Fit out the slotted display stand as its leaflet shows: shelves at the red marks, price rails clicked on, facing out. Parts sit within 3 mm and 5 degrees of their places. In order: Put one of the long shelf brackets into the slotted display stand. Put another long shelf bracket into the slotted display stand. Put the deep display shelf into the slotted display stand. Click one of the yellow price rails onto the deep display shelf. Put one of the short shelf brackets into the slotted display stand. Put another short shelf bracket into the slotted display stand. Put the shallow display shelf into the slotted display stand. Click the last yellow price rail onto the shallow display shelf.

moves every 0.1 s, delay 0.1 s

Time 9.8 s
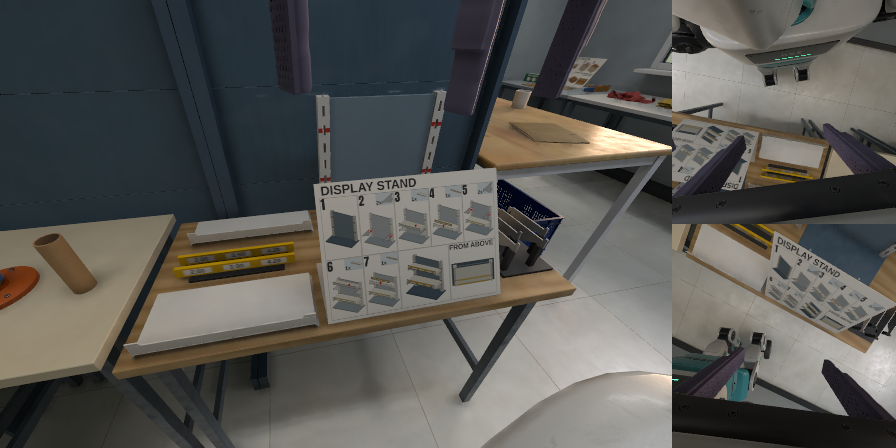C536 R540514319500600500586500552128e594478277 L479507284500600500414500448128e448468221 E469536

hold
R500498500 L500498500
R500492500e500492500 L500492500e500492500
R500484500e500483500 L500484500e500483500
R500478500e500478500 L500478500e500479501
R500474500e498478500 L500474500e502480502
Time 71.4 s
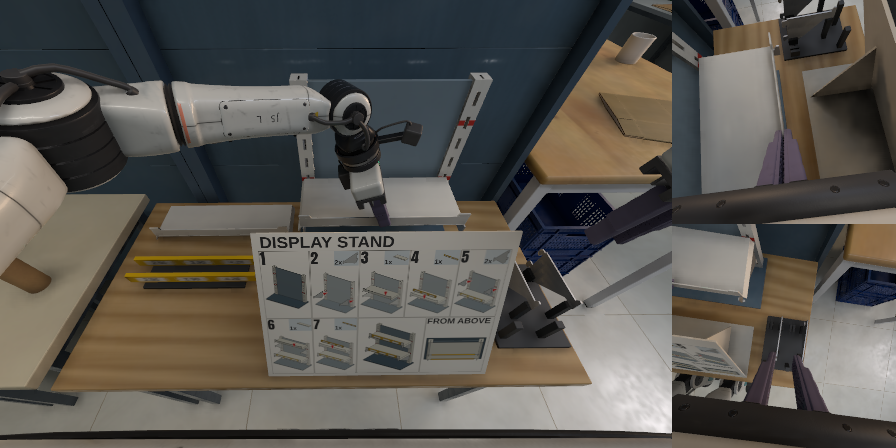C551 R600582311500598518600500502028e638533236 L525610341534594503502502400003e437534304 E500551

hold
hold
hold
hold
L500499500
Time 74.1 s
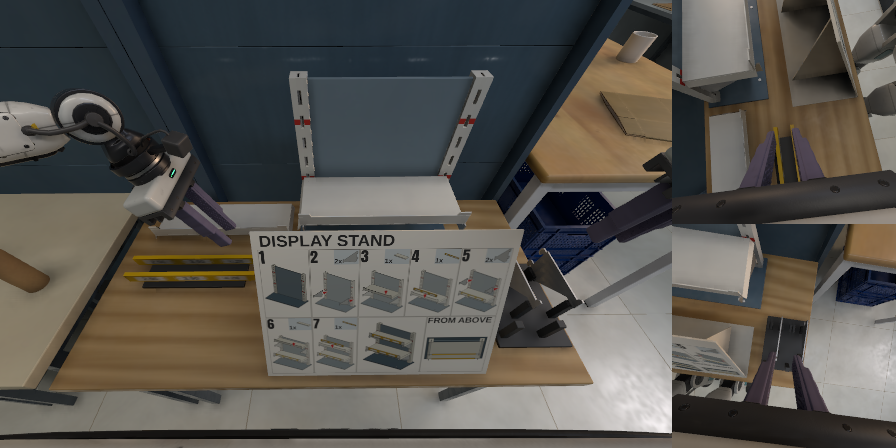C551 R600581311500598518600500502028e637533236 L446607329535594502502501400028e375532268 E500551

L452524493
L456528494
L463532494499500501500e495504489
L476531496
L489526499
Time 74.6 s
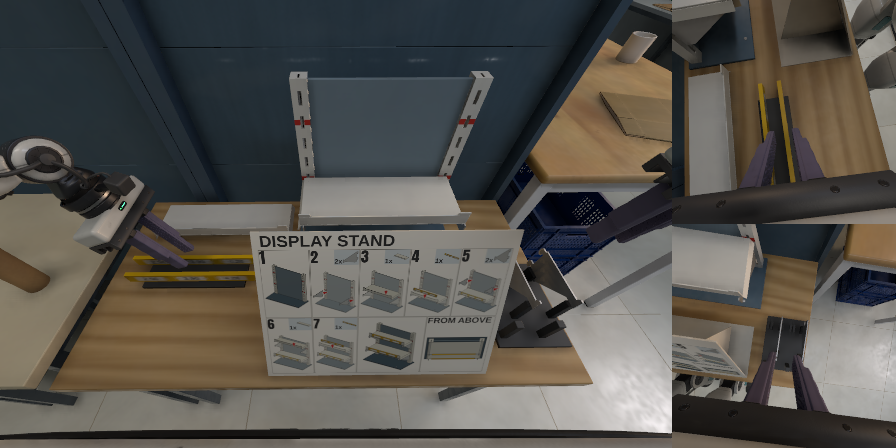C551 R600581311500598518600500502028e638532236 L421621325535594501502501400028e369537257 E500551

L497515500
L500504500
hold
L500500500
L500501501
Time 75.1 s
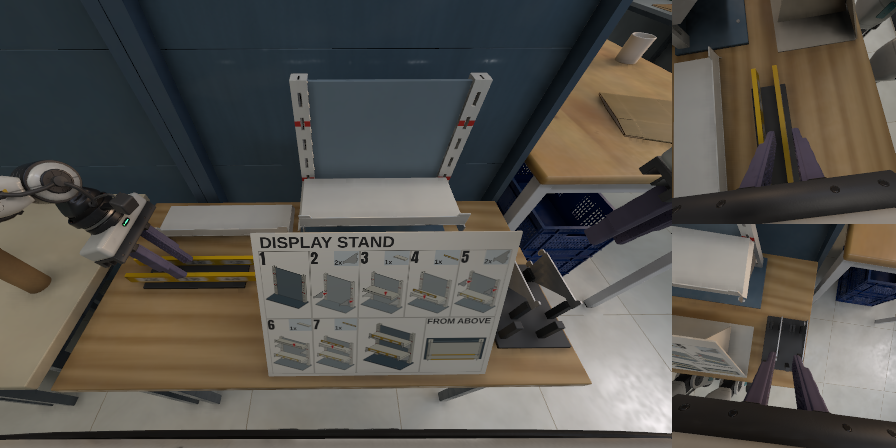C551 R600582311500598517600500502028e637533236 L416631324534594501502500400028e369540258 E500551

L500508501
L500515501
L499520501
L499521501
L500519500
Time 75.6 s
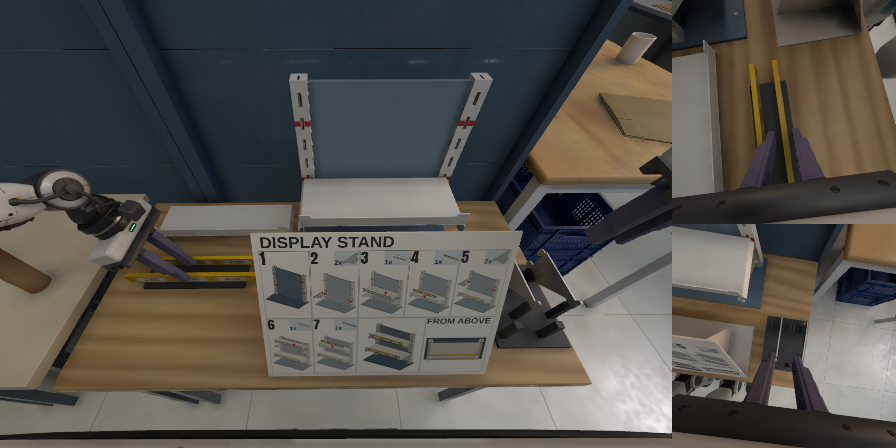C551 R600582311500598518600500502028e637533236 L416636324534594501502500400028e370542260 E500551

L500515500
L500508500
hold
L500500500
L500500500500500499472
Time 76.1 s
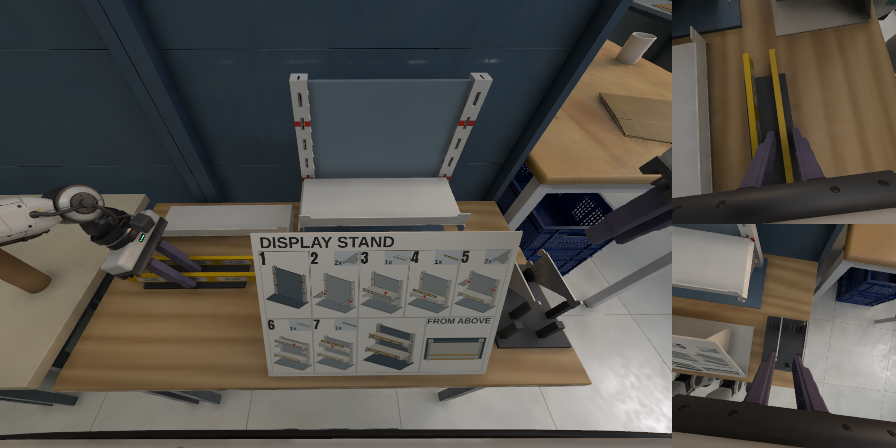C551 R600582311500598518600500502028e638533236 L416643324534594501502500400028e371544261 E500551

hold
hold
hold
hold
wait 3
L500487501
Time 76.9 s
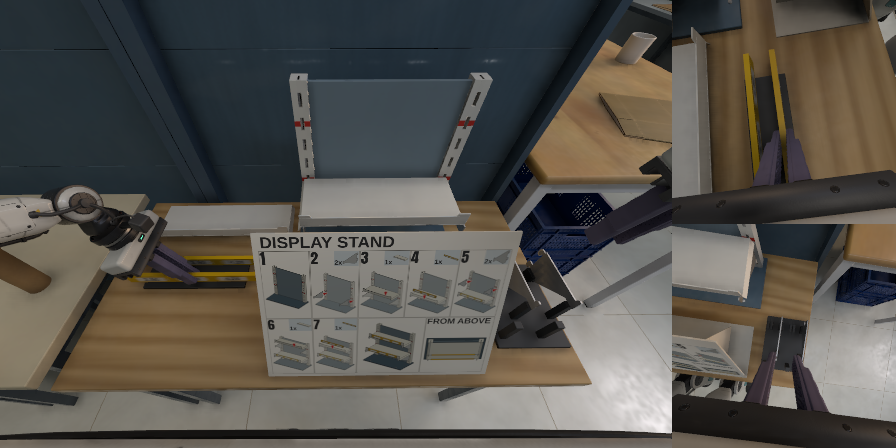C551 R600582311500598517600500502028e638533236 L416643324535594501502500400009e371544261 E500551

L502473501
L511464501
L524462502
L536466502
L544472502e508488517
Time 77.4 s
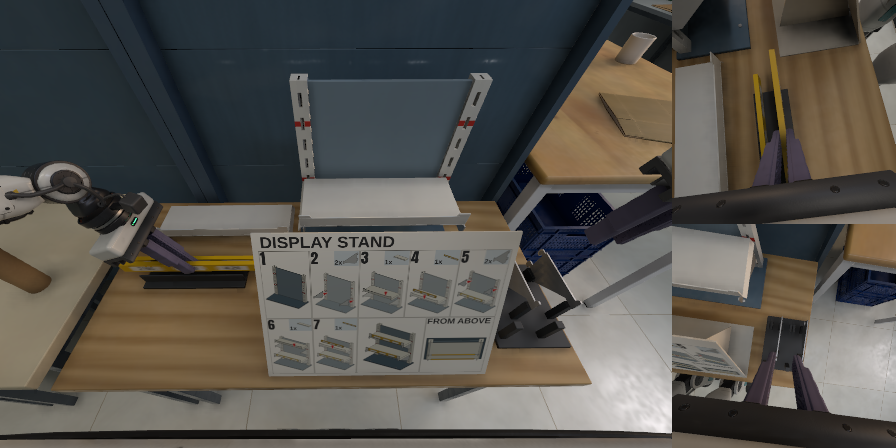C551 R600582311500598518600500502028e638533236 L421629325535594501502501400009e370540259 E500551

L549476502e511488521
L551477502e514492523
L551479502
L551480503500499500500
L551481503
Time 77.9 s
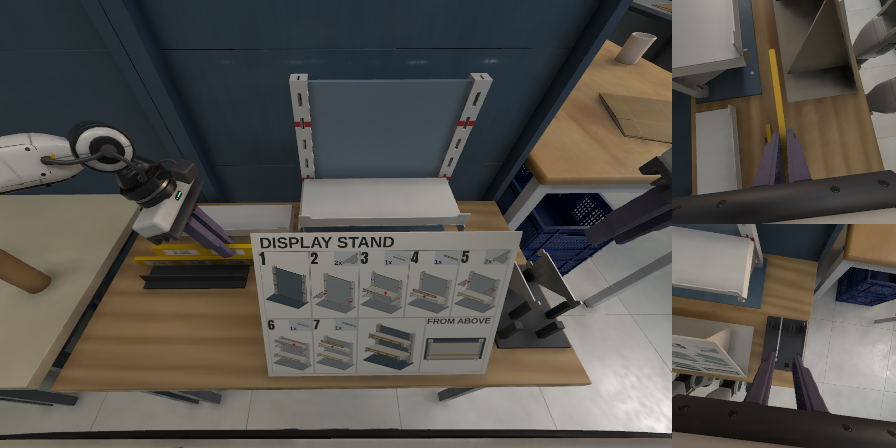C551 R600582311500598517600500502028e637533236 L445616326534594501502500400009e376535271 E500551

L551481504
L552480504
L552481504e533488528
L552482506e535487526
L551483507
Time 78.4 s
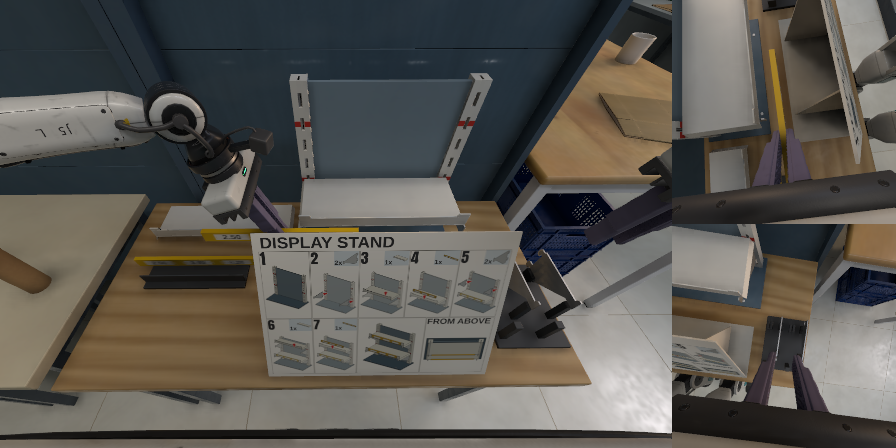C551 R600582311500598517600500502028e638533236 L476605328534594501503500400009e392530287 E500551

L551484510
L551485512
L552487513
L552490514
L550496515
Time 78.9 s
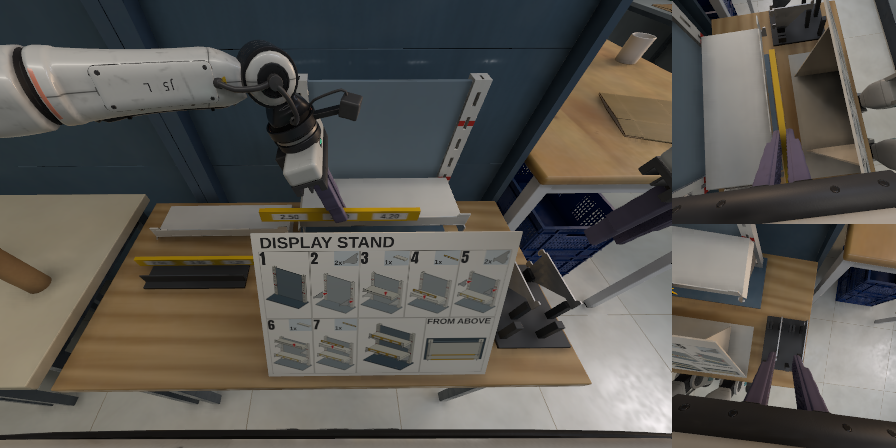C551 R600582311500598517600500502028e637533236 L505596334534594500502499400009e416526299 E500551

L546503515
L532512511
L516517506
L505512503
L501504501
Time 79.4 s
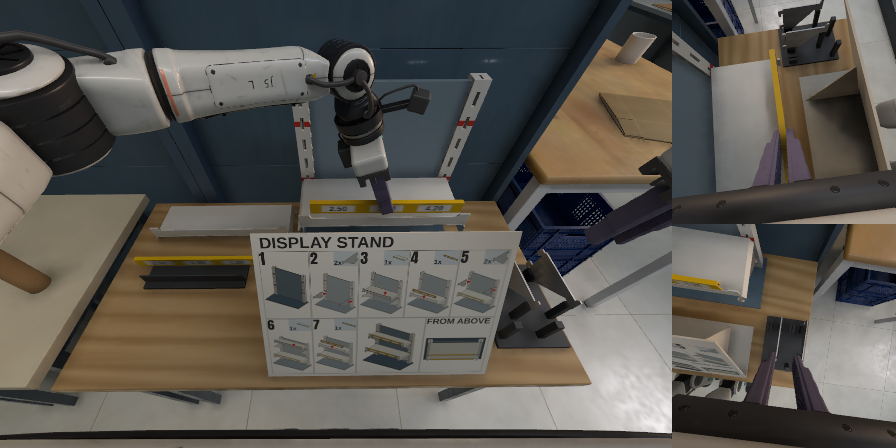C551 R600582311500598517600500502028e637533236 L524598340534594500502499400009e437530303 E500551

hold
hold
L499503500
L499507500
L499510500
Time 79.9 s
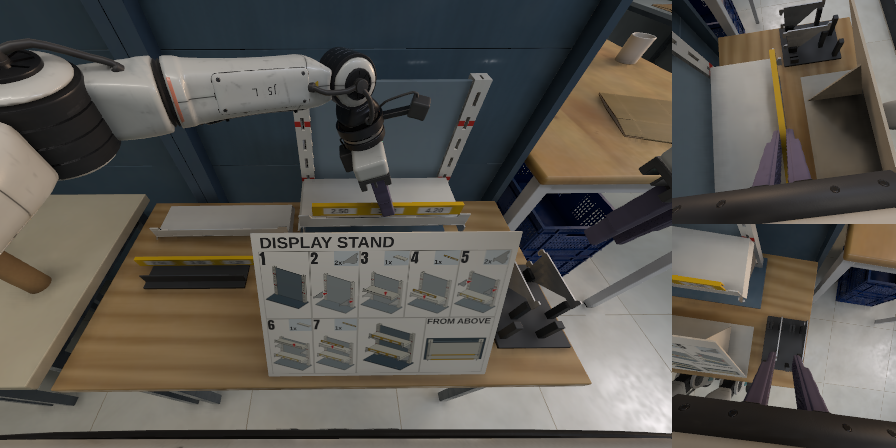C551 R600582311500598518600500502028e638533236 L525601341534594501503500400009e437531303 E500551

L499511500
L499512500
L499514501
L500513501e502503500
L500512500
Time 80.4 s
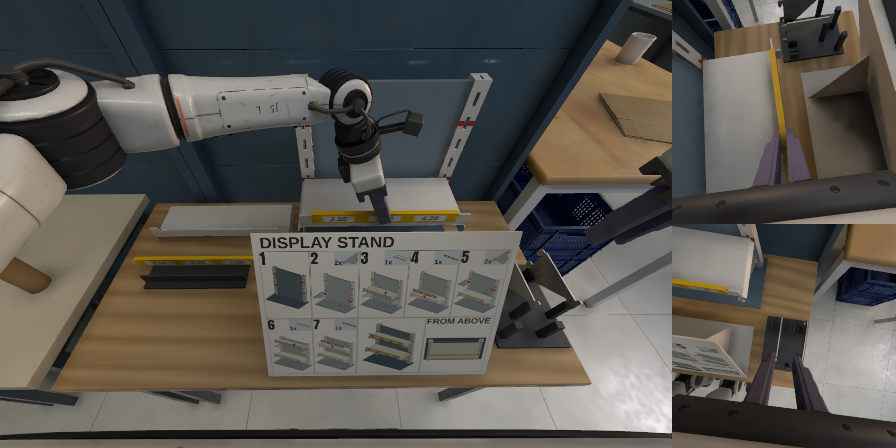C551 R600582311500598518600500502028e638533236 L525608341534594501502500400009e437534304 E500551

L499510500
L498513500499500500500
L498515500
L498517500
hold
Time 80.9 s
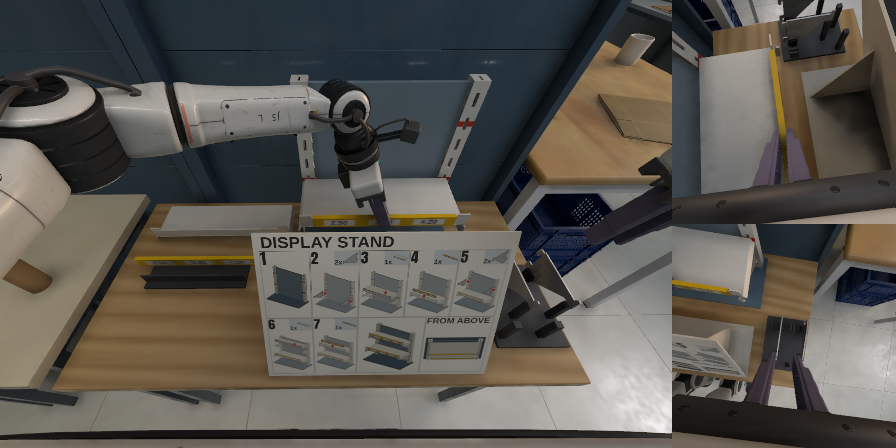C551 R600582311500598518600500502028e638533236 L525610341535594501502500400009e437535304 E500551

R501501502 L498516501
L498511501
L499505501
L500500501
L500496501
hold
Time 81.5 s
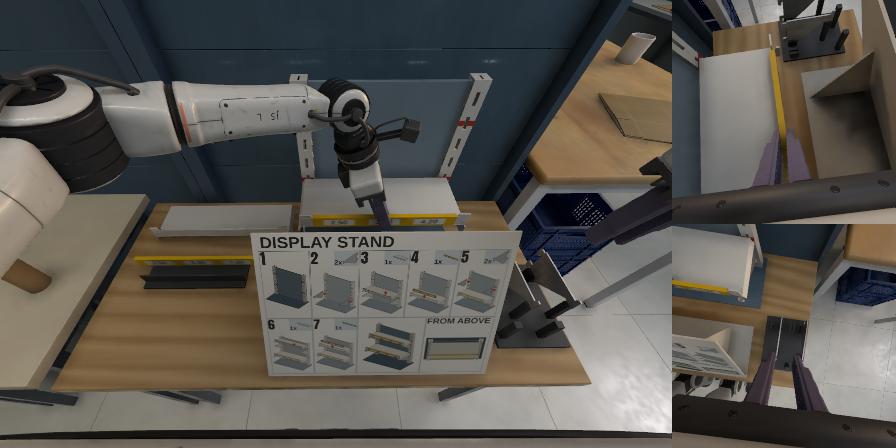C551 R600582311500598518600500502028e638533236 L525609341535594501502500400009e437535304 E500551

L501496500
hold
hold
hold
L499501500
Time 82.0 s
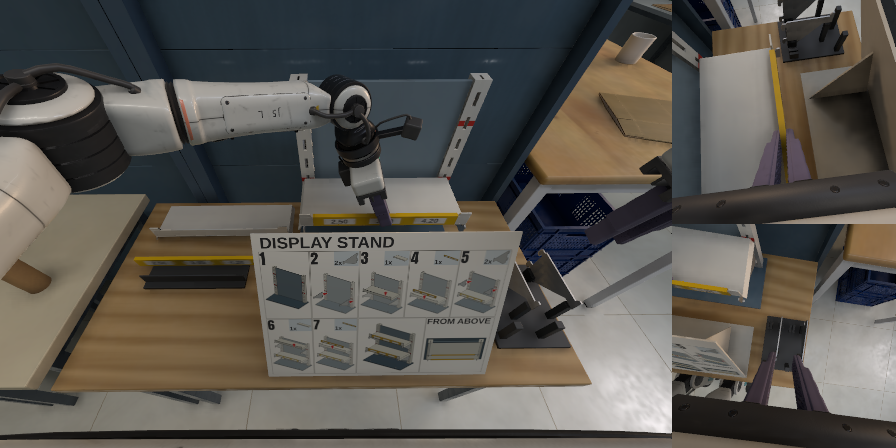C551 R600582311500598517600500502028e637533236 L525609341535594500502499400009e437534303 E500551

L500504500501500500519
L499504500
hold
hold
hold
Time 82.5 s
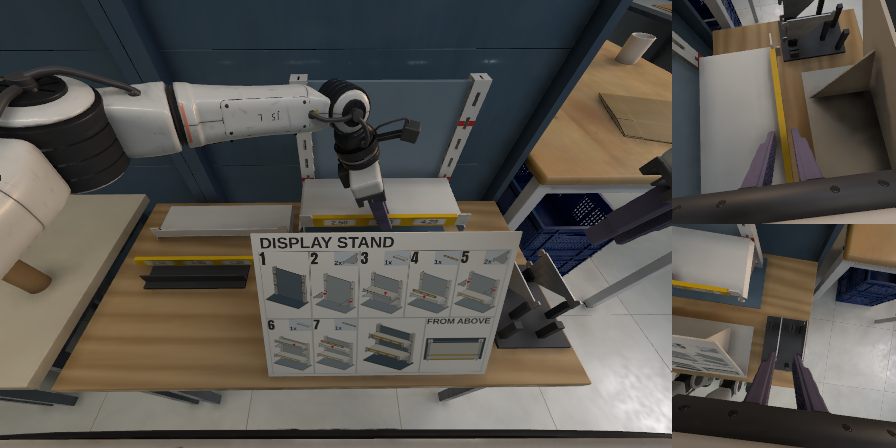C551 R600582311500598518600500502028e637533236 L525610341535594501502500400028e437535304 E500551

hold
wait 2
R498512502502500500496 L500485500
R497526504504500500500 L497470499
R496536504505500500500 L485466496
R495541506506500500500 L472472493
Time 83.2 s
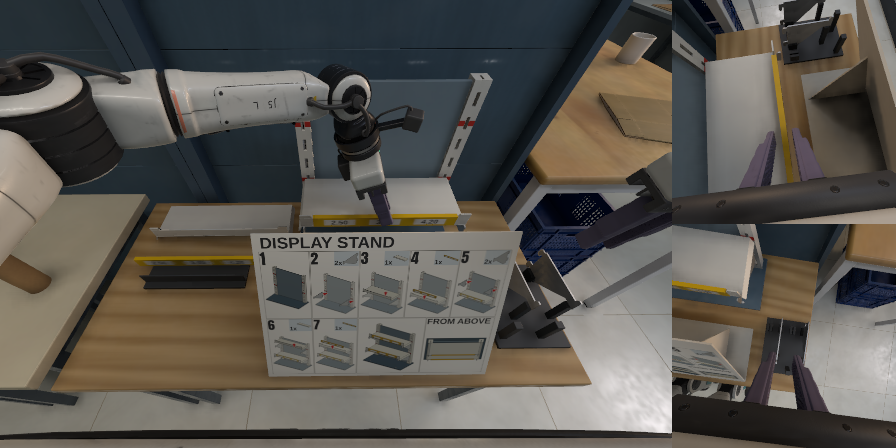C551 R600587311500598520600500502028e638534234 L525603341535594501502500400028e436531303 E500551

R494544506506500500500 L459478491
R494544506506500500500 L452484488
R496542505507500500500 L449489487
R497539504506500500500 L449492487499500501500e454494482
R498531502504500500500 L449492487e456494479
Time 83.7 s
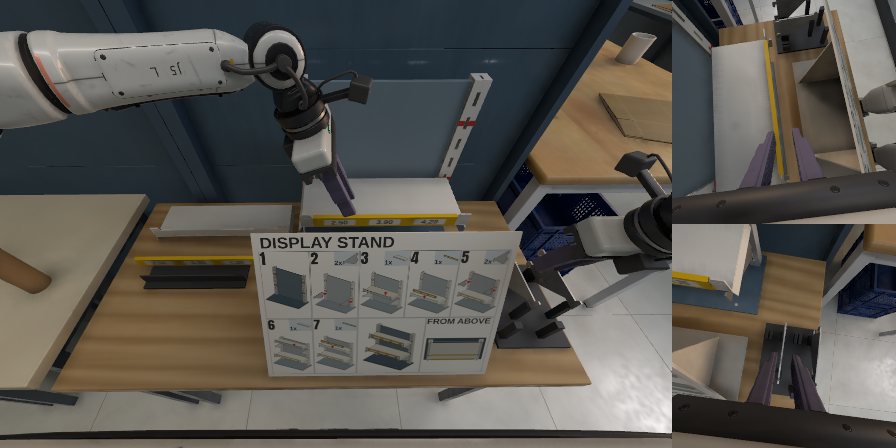C551 R597609314500596529600500501024e638536232 L505592336535594501503501400028e413525298 E500551

R499522501 L448493487e457497476
R500511500 L447494487e458501473
R500503500 L447495487e461502471
L448495487e464502469
L448495487e467502467
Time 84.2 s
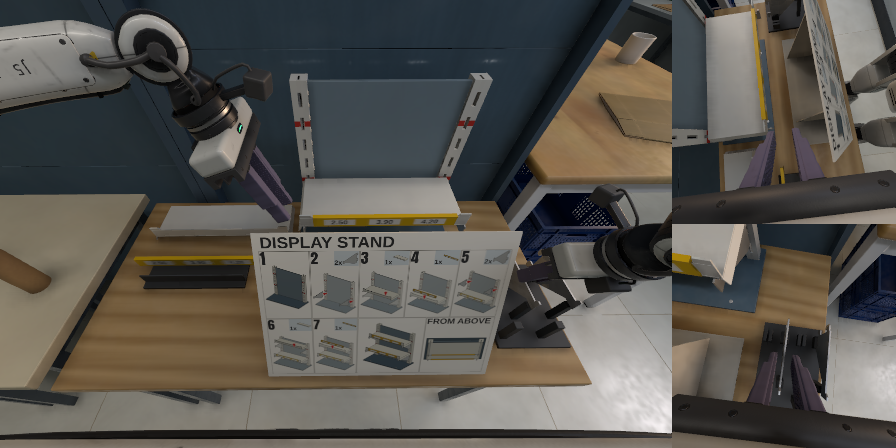C551 R597621315500594534600500501024e638537233 L474588328535594501503500400028e389524284 E500551

L447494488500501501500
L448494487
L448494487
L448494488
L448494488
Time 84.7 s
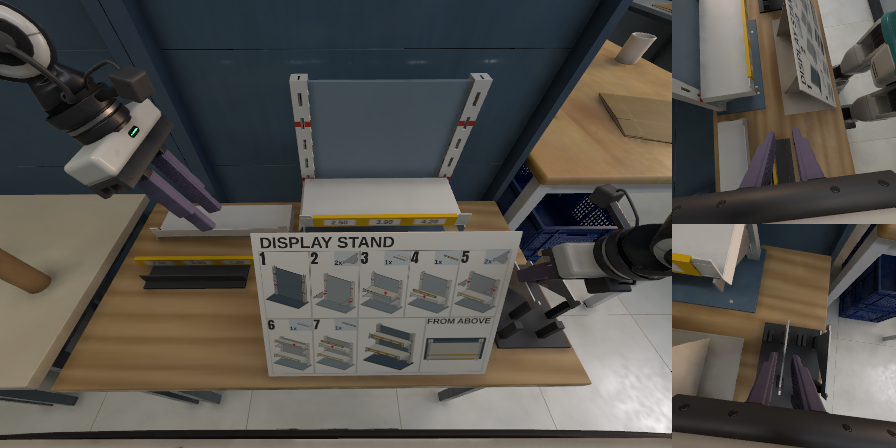C551 R597621315500594534600500501024e638537233 L445584321535594502502501400028e372527263 E500551

L451495488
L460496491
L471497494
L485498497
L495500499
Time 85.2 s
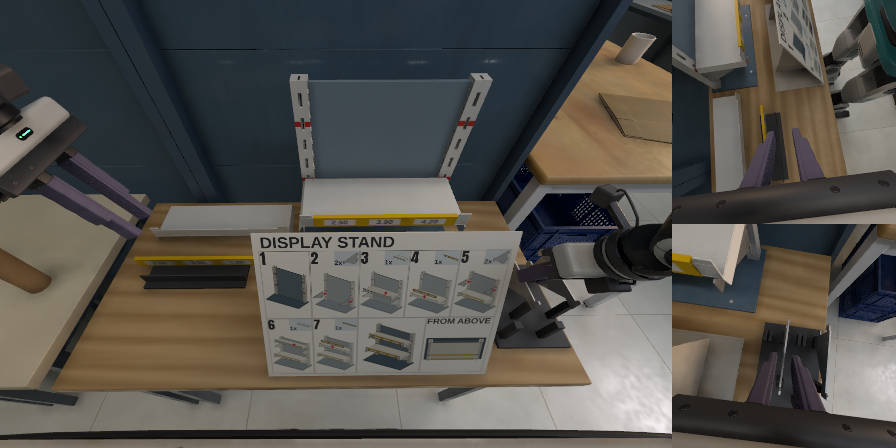C551 R597621315500594534600500501024e638537233 L422582315535594501502501400028e365530248 E500551

hold
hold
R500507501
R500513501500499501500
R501518500
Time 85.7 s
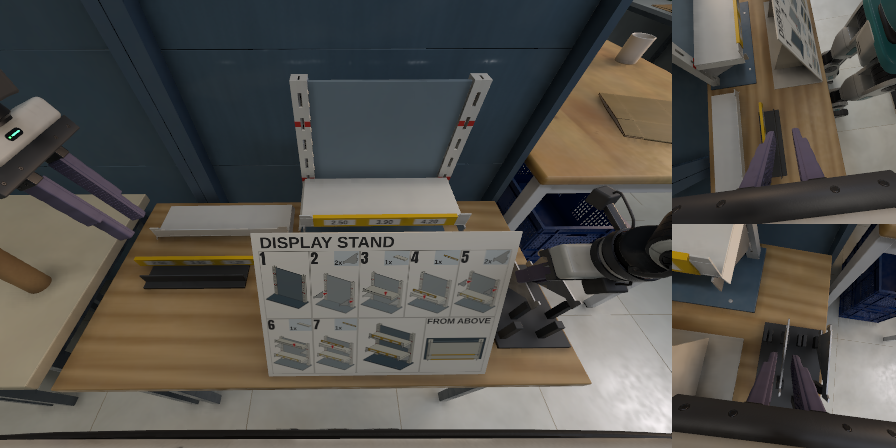C551 R596623316500594534600500502024e638537234 L421582314534594501502500400028e365530247 E500551

R501520500
R500520500
R500518501
R500515500
R500512500
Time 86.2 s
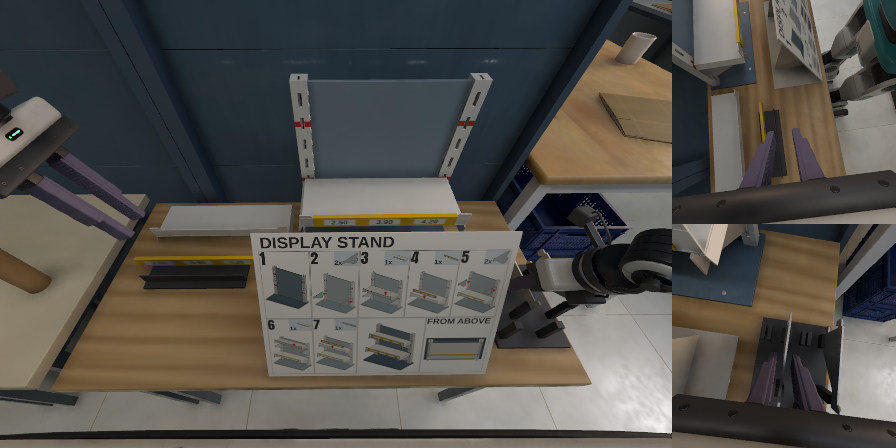C551 R597634316499594534600500502024e637538237 L421582314534594501502500400028e365530247 E500551

R500506500
R500502499
hold
R500500500500500500476
hold
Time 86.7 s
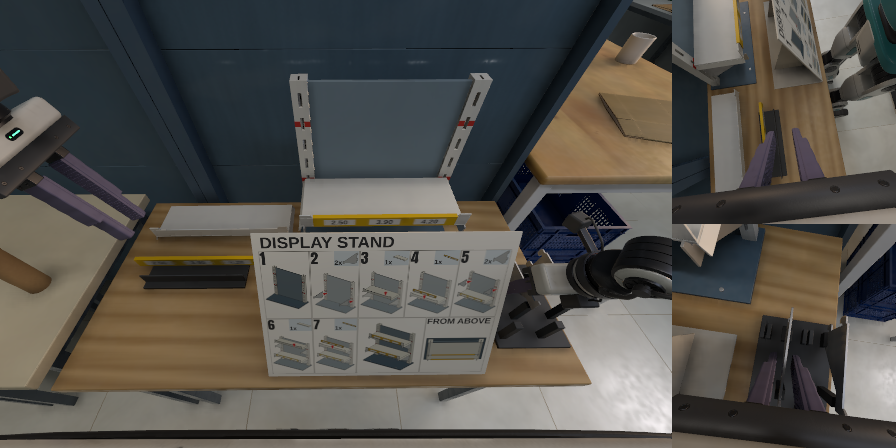C551 R597636316499594534600500502024e637539239 L421582314534594501502500400028e365530247 E500551

hold
hold
hold
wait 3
R500487500
R499472500
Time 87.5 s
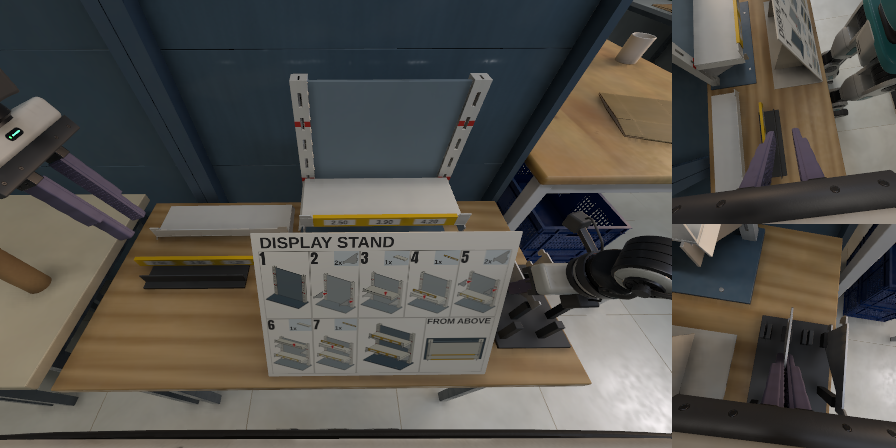C551 R597636316499594534600500502003e637539239 L421582314534594501502500400028e365530247 E500551

R497458503
R495451506
R489450513
R483453520
R476457524e495488532 Le501500500
